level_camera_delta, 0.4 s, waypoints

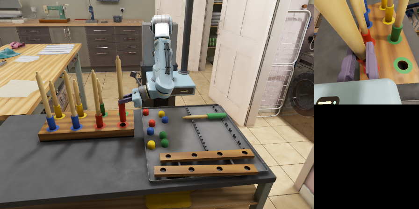R -151 441 825, -96 27 -10, -11 -1 99, 19. Base. Camera 1478, 1 49 87, 100 -1 0

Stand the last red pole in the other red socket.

R498504500499500501481 B500500500
